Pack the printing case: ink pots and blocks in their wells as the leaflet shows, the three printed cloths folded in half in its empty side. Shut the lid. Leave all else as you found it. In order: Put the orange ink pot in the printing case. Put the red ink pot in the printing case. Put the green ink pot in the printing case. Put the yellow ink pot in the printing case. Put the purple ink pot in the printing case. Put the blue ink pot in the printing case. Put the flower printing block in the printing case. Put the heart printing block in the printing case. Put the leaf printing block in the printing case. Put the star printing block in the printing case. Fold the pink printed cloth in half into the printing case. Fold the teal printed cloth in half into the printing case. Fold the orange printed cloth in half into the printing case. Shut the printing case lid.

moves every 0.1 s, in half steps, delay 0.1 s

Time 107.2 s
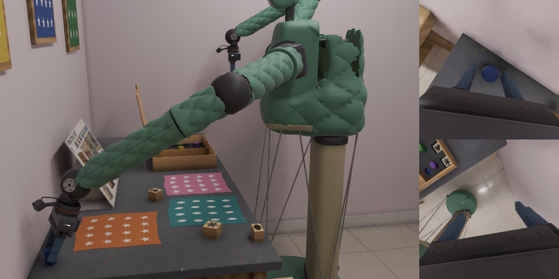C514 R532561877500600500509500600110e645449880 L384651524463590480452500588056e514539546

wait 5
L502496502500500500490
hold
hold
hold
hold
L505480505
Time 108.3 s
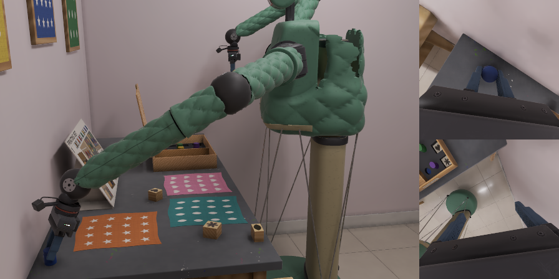C514 R532561877500600500509500600110e645449881 L384651524463591480452500588032e514539546

L511464508
L517446509
L522432513e529476484
L530418527e541468480
L536416544
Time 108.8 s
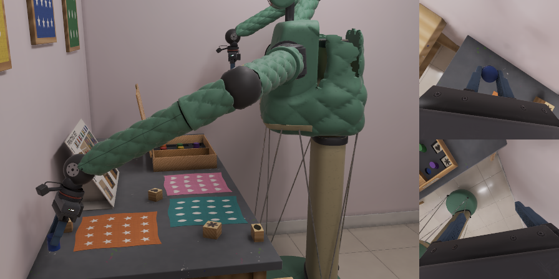C514 R532561877500600500509500600110e646449880 L387639526463590480452500588032e521535542

L543428565500502500500
L545450579500504500500
L543470591500504500500
L545486595
L544494599500504498500
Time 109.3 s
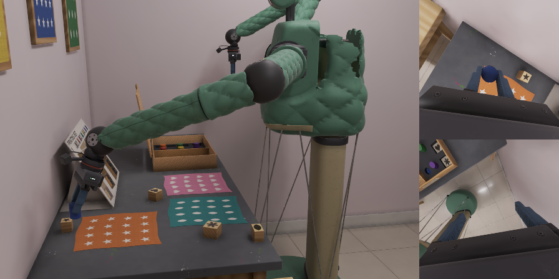C514 R533561877500600500509500600110e645449881 L399625546462590480454500589032e536531537

L544494599
L544494599500504500500
L546492602500504500500
L544492597502504500500e496496499
L543492597502504500500e490494503
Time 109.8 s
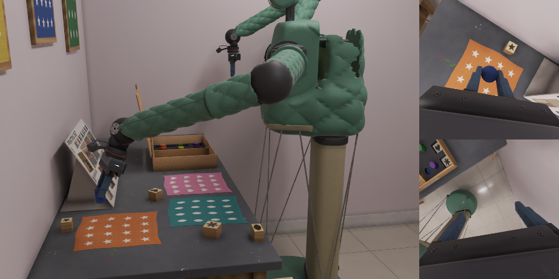C514 R532561877500600500509500600110e645449881 L411624573461590481457500590032e540531535

L543492597500504500500
L544494599500504498500
L544494599500504500500
L543494597500504500500
L542496601
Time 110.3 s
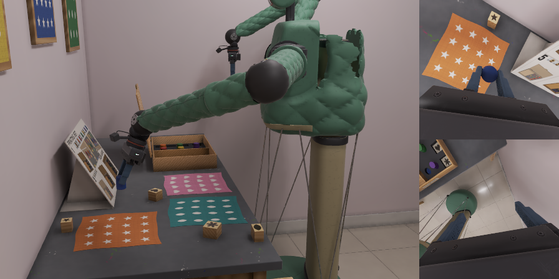C514 R532561877500600500509500600110e645449881 L422623600461590483460500592032e538531536

L540494601500504500500e456500514
L540494599500504500500e449494517
L540494599500504500500
L540496601500504500500
L540498601500504498500
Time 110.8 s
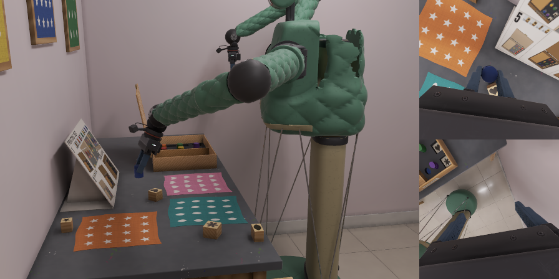C514 R532561878500600500509500600110e645449881 L433622628460590484463500593032e527531540

L536498598500504498500
L538496602502506500500e424506539
L538496600502506500500e421506545
L536498602500506500500e411508554
L536498600500506500500e410512562
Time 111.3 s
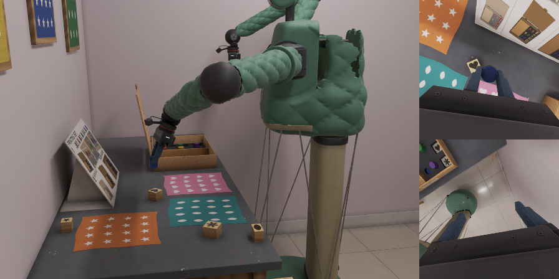C514 R532562878500600500509500600110e645449881 L443622655460590486467500595032e508533549

L536498602500504500500e407514567
L534500600500504500500e409514572
L532500602500506500500
L532500602502506500500
L534500600502506500500
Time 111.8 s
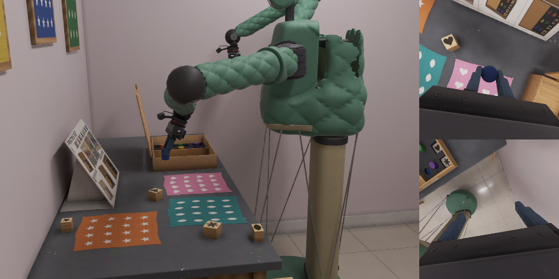C514 R532562878500600500509500600110e645449880 L452622684459590488472500596032e483536568

L534498600500506500500e419522601
L532500600500504500500e422520606
L530500597502504500500e432520605
L532500600502506500500
L532500600500506500500
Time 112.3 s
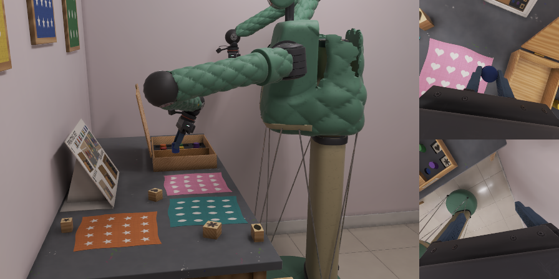C514 R532562878500600500509500600110e645449880 L460623712458590490477500597032e462543595

L532500598500506500500
L532500600
L532500602502504500500
L532502600502506500500
L530502597500506500500
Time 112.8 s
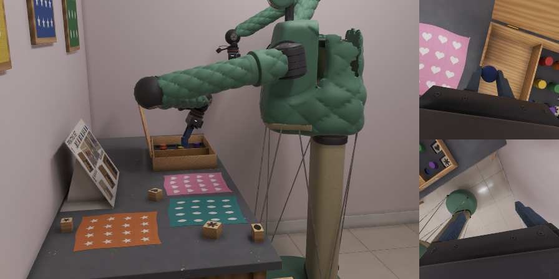C514 R532562878500600500509500600110e646449880 L469624741458590492481500598032e448550627

L530504599500504500500
L528506599502504500500
L526508599
L524510596
L526512601500500500500
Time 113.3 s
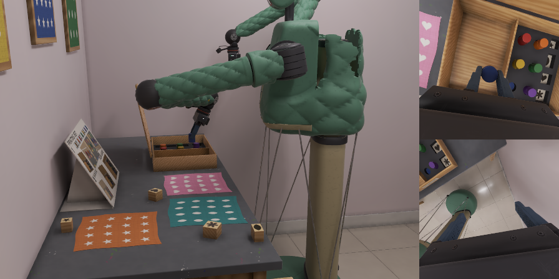C514 R532562878500600500509500600110e646449880 L476626769458591493484500599032e444556658

L524514598
L522520586
L518526569
L512534544
L507540523e514534528
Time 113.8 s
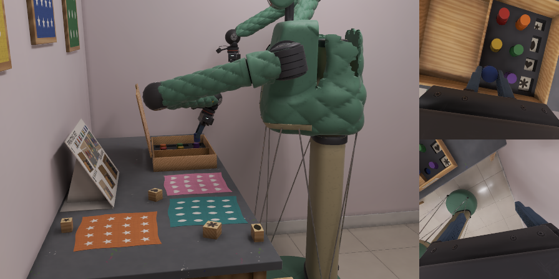C514 R532562878500600500509500600110e646448880 L481633793458591493484501599032e446562685

L503534507
L502526500
L502512498
hold
hold
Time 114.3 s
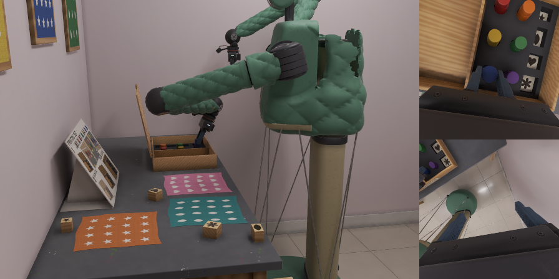C514 R532562878500600500509500600110e646448880 L482640795458591493484500599032e448567688

hold
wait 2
L501498496
L501498494
L501498494
hold
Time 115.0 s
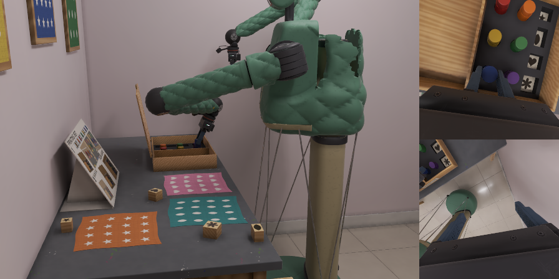C514 R532562878500600500509500600110e646449880 L481640794458591493484500599032e448567688

hold
hold
L502500498
L502504498
L502506498
L502506498
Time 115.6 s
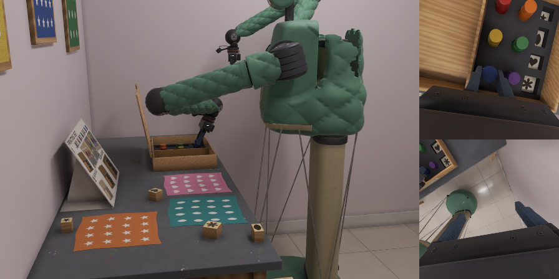C514 R532562878500600500509500600110e646449880 L481641794458591493484500599032e448568687

L502508498
L502508498
L502506498
L502506498
L502508498
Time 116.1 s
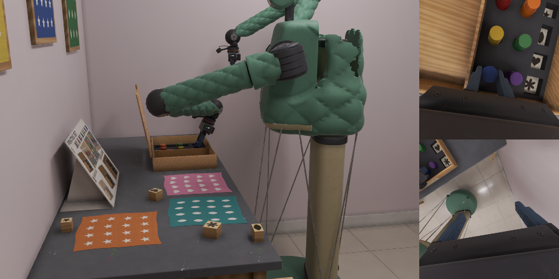C514 R532562878500600500509500600110e646449880 L482644794458591493484500599032e449569688

L502508498
L500508498
L500506498
L502506498
L502506498
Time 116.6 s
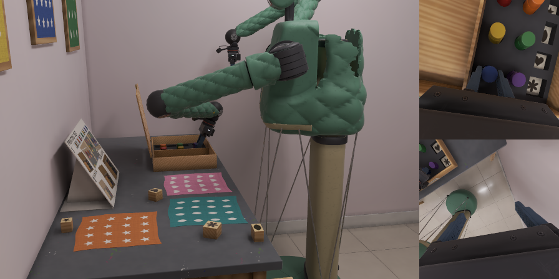C514 R532562878500600500509500600110e646449880 L482647794458591493484500599032e449570688

L502506498
L502504498
hold
hold
L502498498500500500512
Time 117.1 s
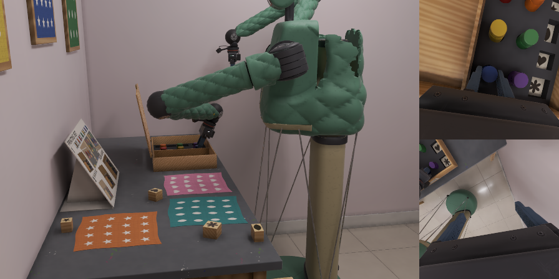C514 R532562878500600500509500600110e646449880 L482649794458591493484500599032e450571688

hold
hold
hold
hold
L500488498
L500474498
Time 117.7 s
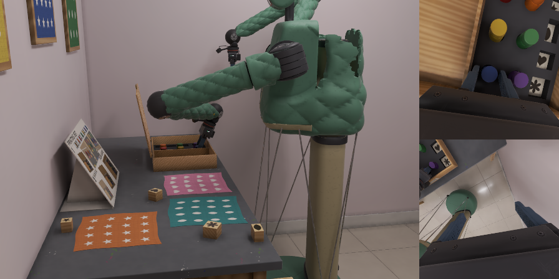C514 R532562878500600500509500600110e646449880 L482649794458591493484500599044e450571688

L502456498
L504442499
L507434497e493476503
L508434497
L506456499
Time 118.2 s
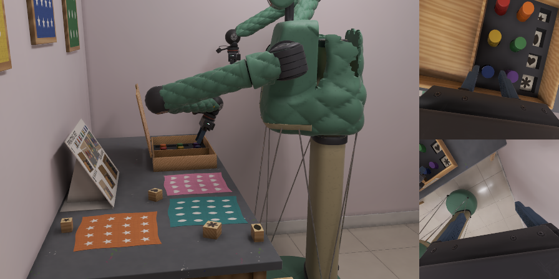C514 R532562878500600500509500600110e646448880 L482637794458591493484500599044e448565688

L502480500
L502496498
hold
hold
hold
L500492484
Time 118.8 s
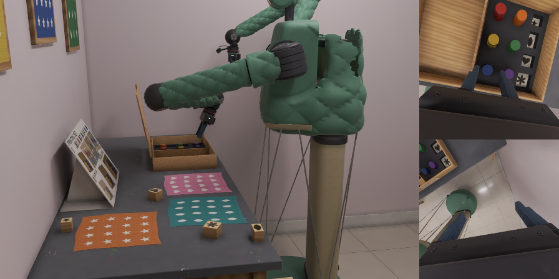C514 R532562878500600500509500600110e646448880 L483632794458591493484500599044e447563688

L497486467500500498500
L491482450501500496500
L489478436501500496500
L485474421503500494500e490488416
L483470409503500492500e493486398
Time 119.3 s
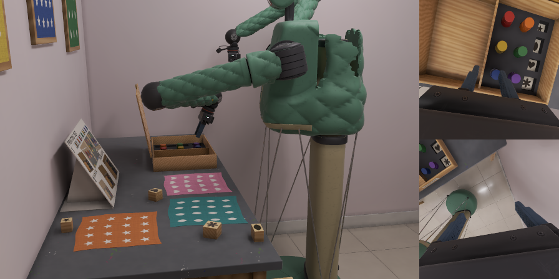C514 R532562878500600500509500600110e646448880 L481628784460592493484500599044e445560678

L482470400501500492500e496480390
L482474400501500494500e503482393
L482480398501496494500e508484388
L480482398501492494500
L478486398501490494500
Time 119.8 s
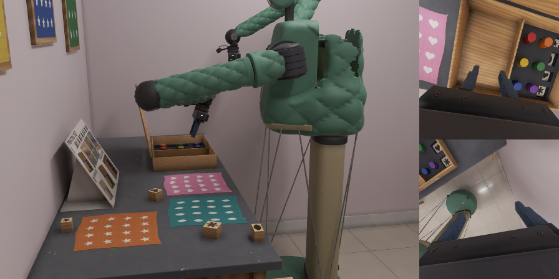C514 R533562878500600500509500600110e646449880 L476622758466594495484499599044e445555646

L478488398501490496500
L478492398501488496500
L478494398501488494500
L479496396501490494500
L478496398503490496500
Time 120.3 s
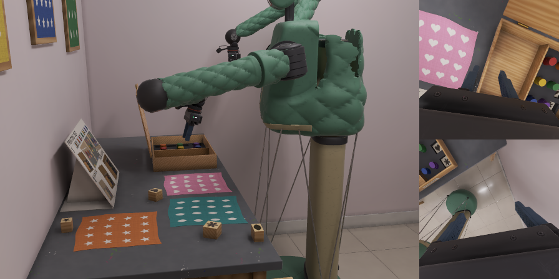C514 R532562878500600500509500600110e646449880 L469619730472596493474499596044e453551613

L478496400503488496500
L478494398501488494500
L478494398501490494500
L478496400501490496500e570474405
L479496396501488496500
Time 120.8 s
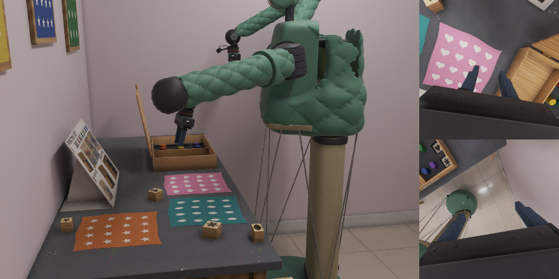C514 R533562878500600500509500600110e646449880 L463618702477597493464498593044e471546582

L481496396501488496500
L483496396503490494500
L487496395503488494500
L491496394501488494500e591480428
L495498394501488494500e592480435
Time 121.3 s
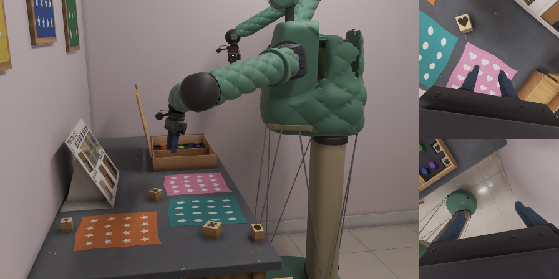C514 R533562878500600500509500600110e646449880 L458618674482598493454499589044e495540558

L499498395503486494500e593478443
L503498395503486494503
L509498398503484496500
L515500395503482496508
L523500396503480496500
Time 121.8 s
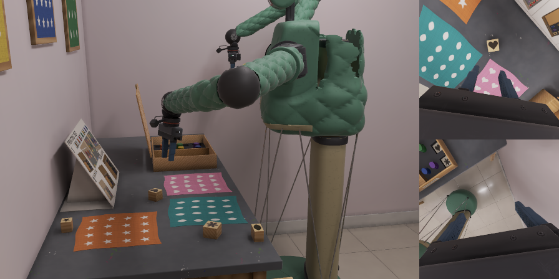C514 R532561878500600500509500600110e645449881 L458618645489599493443499582044e523535541

L529500399503478496513
L536500404503476496500
L542502405505476497506
L547502410505476497500
L555502413503476496505
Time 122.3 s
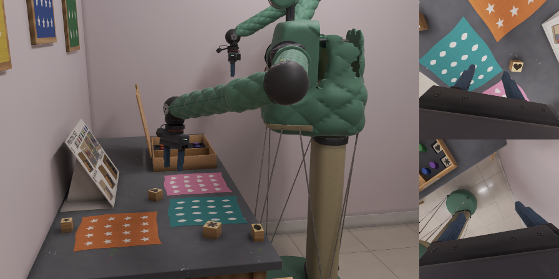C514 R532561878500600500509500600110e645449881 L466619617493600495427498568060e554531532

L561502414503476496500e606484491
L560502418505476497505e606488495
L561504416505476497500e609488500
L558504418505478497505e598486506
L556508417503476496500e590484509
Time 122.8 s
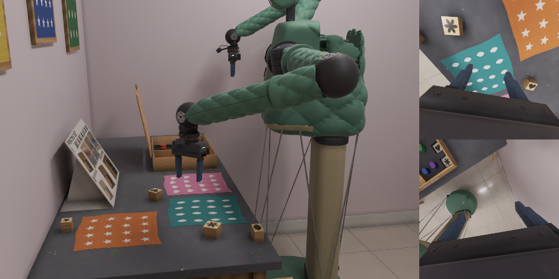C514 R533561878500600500509500600110e645449881 L482620593497600498413499549070e585527531

L557512415503476496500e585486512
L549516424e571488512
L542520435500496500500e551486511
L532520446e533488509
L524518457e529496506
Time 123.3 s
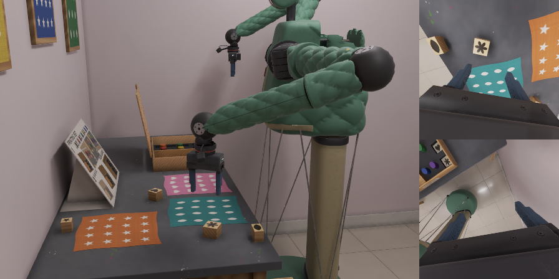C514 R533561877500600500509500600110e644449881 L495625572500600501407499536075e606522534

L519514468
L515510478
L510504489
hold
hold
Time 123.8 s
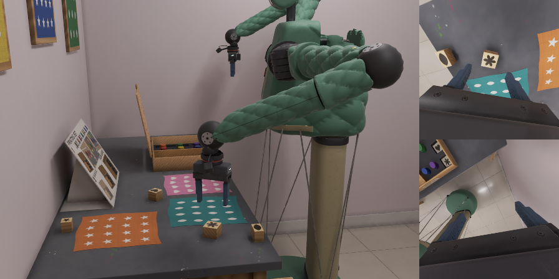C514 R532561877500600500509500600110e644449881 L500629564500600500407500535075e611521535

hold
hold
L501496504
L501496506
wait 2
L502506502
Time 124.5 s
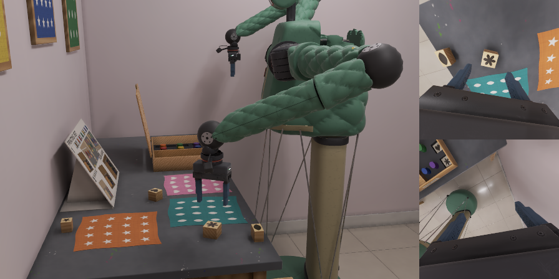C514 R532561877500600500509500600110e644449881 L500629564500600500406500535075e610521535

L502518502500500500497
L502530502
L502538502e479506495
L502542500e479510495
L504542503500500500497e477506495
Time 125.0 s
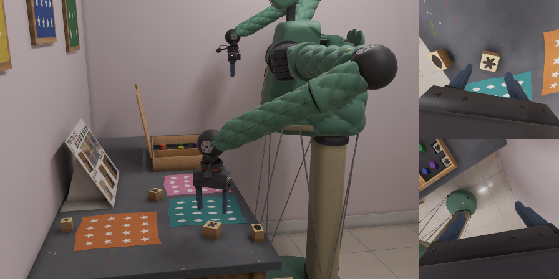C514 R532561877500600500509500600110e644449881 L500637564500600500406500535072e607522534

L504538503e479506495
L502532500
L502524502
L502520502
L502514500
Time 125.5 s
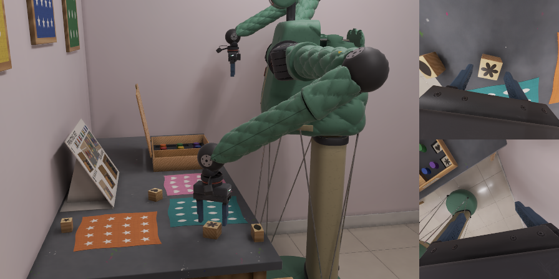C514 R532561877500600500509500600110e644449881 L500647565500600500407500536069e601524533

L502510500
hold
L502498502
L502496502500500500468
hold
hold
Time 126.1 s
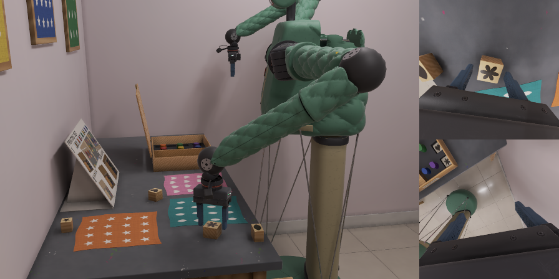C514 R532561877500600500509500600110e644449881 L500649565500600500406500535069e599524532

hold
hold
hold
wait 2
L502482502
L502464502
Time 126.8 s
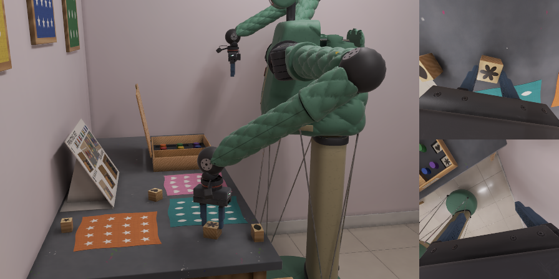C514 R532561877500600500509500600110e644449881 L500649565500600501407500535046e599524532

L502444502e531498507
L499428506e539500508
L491416523
L478414541
L465432564498496500500
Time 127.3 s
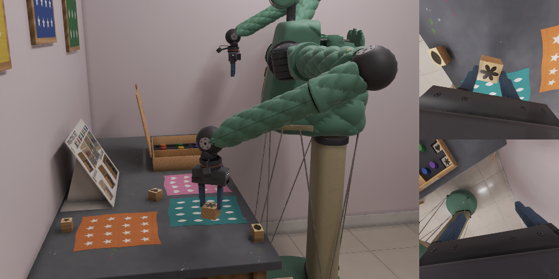C514 R533561877500600500509500600110e644449881 L498631568500600500407500535046e606523534

L454456580498494500500e443518488
L449476590500494500500e421520487
L446488591502494500500e405518488
L448492595500494500500e397518489
L448492594500494500500e392518494
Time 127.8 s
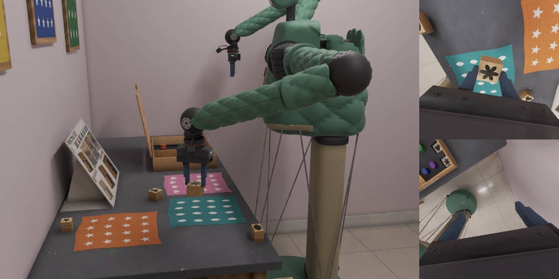C514 R532561877500600500509500600110e644449881 L484623590500600500405500530046e590526531

L448492595e387518500
L449492598500496500500
L451490598500494502500
L456492597502494502500
L461494599502494500500
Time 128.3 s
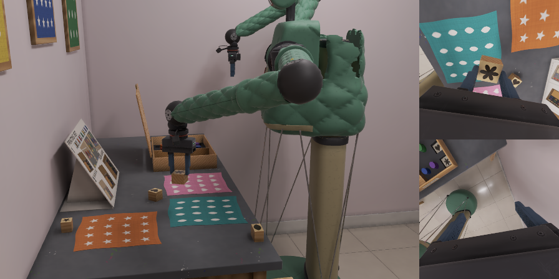C514 R532561877500600500509500600110e645449881 L470621617500600500403500525046e559531532

L465494602500494500500
L471492601500494500500e382510535
L475494605500494500500
L479494606500494502500
L485496605500494502500
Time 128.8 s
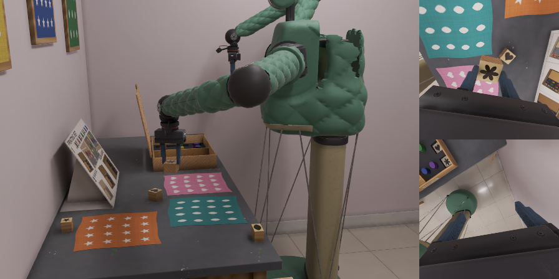C514 R532561878500600500509500600110e645449881 L461621645500600499402501520046e527534540

L491496606502494500500e393512557
L494496608502494500500
L499496607500494500500
L503498607500492500500
L507498606502492502500e406514579
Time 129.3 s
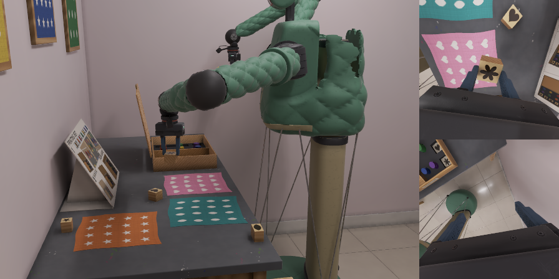C514 R532562878500600500509500600110e645449880 L458620675500600499401501513046e498539556

L511498605502494500500
L515498603500494500500
L519500604500494500500
L521500606502492500500e423524598
L522500602502492500500e429516601
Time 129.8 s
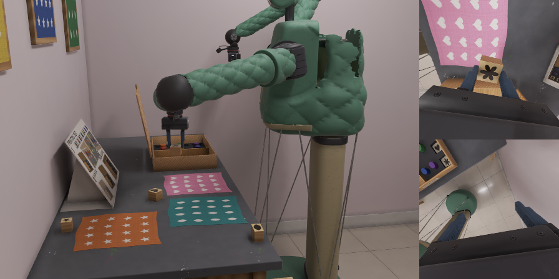C514 R532562878500600500509500600110e645449880 L462621705500600499400500507046e473544579

L522498602502494500500
L521498604502494500500
L522500602500494500500
L522500602500494502500
L523500606502494502500e455518617
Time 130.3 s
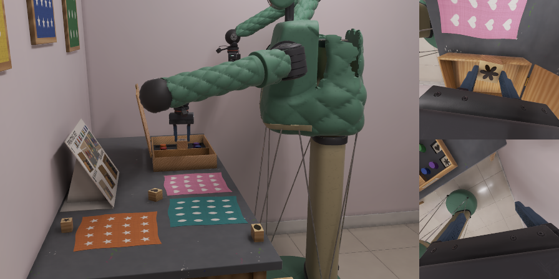C514 R532562878500600500509500600110e646449880 L467621734500600499400500500046e456550607

L521498604502492500500
L521498604500492500500
L521500604500494500500
L520500602502494500500
L520498602502492500500
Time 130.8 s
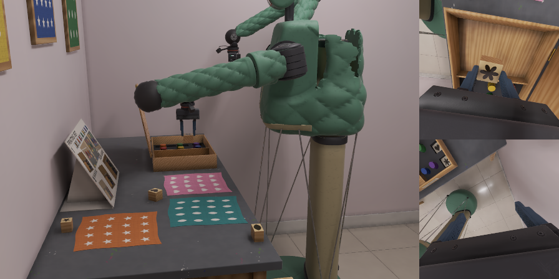C514 R532562878500600500509500600110e646449880 L472622764500600499400500493046e446555639

L521498604502492500500
L519498604502494502500e496510615
L517498606502496502500e499506615
L515498605e506506614
L515498605502498500500
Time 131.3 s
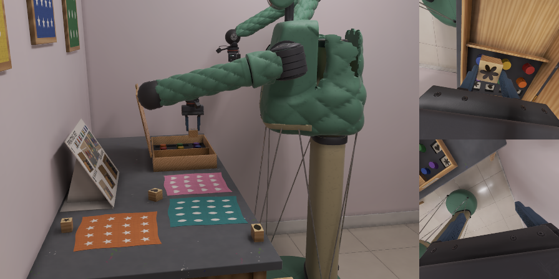C514 R532562878500600500509500600110e646449880 L477623793500600499401500488046e444558669

L513498605
L511498603500498500500
L510502600500498500500
L508520582502498500500
L506540557
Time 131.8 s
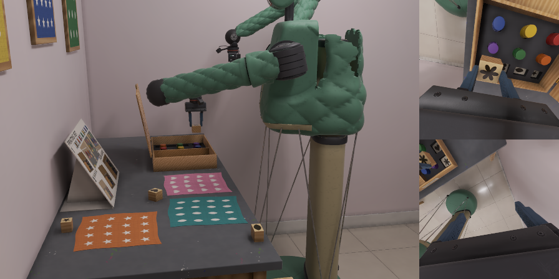C514 R532562878500600500509500600110e646448880 L480624822501600499401500486046e448559698

L504550529
L503548508
L500540498
L501528496
L503512496
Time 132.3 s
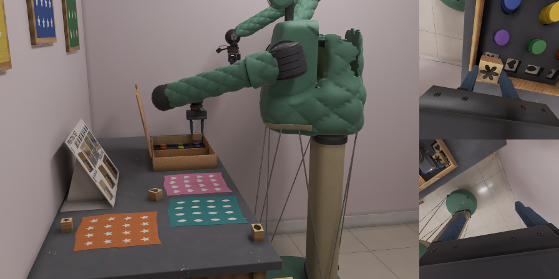C514 R532562878500600500509500600110e646448880 L480637828501600500401500485046e452566706

L502502498
hold
hold
L501496496
hold
L501496496
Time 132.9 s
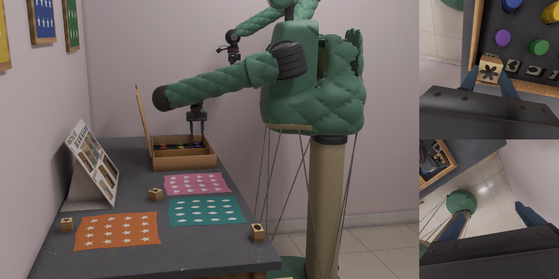C514 R533562878500600500509500600110e646448880 L480638828500600500401500486046e453567706

L501496494
L501496494
hold
hold
hold
L502502498
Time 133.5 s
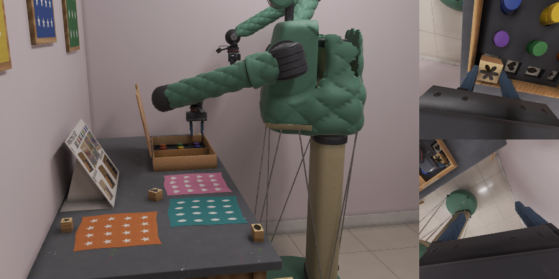C514 R532562878500600500509500600110e646448880 L480638828500600500401500486046e452567705

L502506498500498502500
L502506498
L500506500
L500508498
L502508498
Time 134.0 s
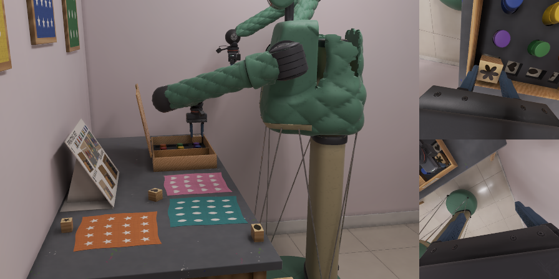C514 R532562878500600500509500600110e646448880 L480640828500600500401500485046e453568706

L502506498
L502506498
L502506498
L502508498
L502508498
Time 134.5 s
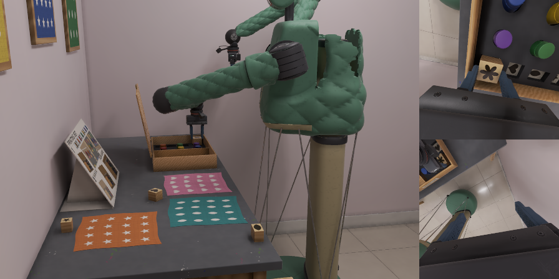C514 R532562878500600500509500600110e646448880 L480643828500600500401500485046e453569706

L502506498
L502496498
hold
hold
hold
